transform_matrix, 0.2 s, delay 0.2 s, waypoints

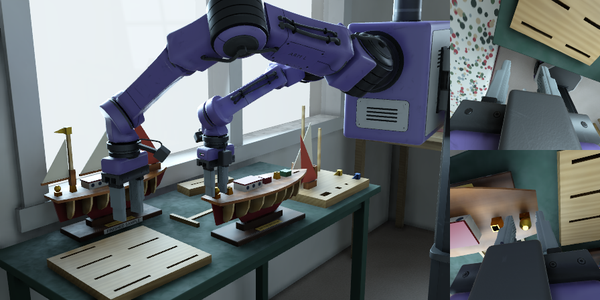R 489 134 157, 1 0 -100, 23 97 0, 34. L 477 481 212, 0 0 -100, 4 -100 0, 45. Base. Camera -268 1235 598, 53 -81 -24, -84 -55 -2
right matrix: -0.972 0.233 0.007 0.489 0.233 0.972 0.002 0.134 -0.007 0.004 -1.000 0.157; gripper: 0.034
left matrix: 0.999 0.043 0.001 0.477 0.043 -0.999 -0.002 0.481 0.001 0.002 -1.000 0.212; gripper: 0.045
base: 0.000 0.000 0.000

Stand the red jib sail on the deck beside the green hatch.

right matrix: -0.975 0.224 0.007 0.488 0.224 0.975 0.003 0.130 -0.006 0.004 -1.000 0.182; gripper: 0.030
left matrix: 0.999 0.043 -0.003 0.477 0.043 -0.999 -0.002 0.481 -0.003 0.002 -1.000 0.212
base: 0.000 0.000 -0.001
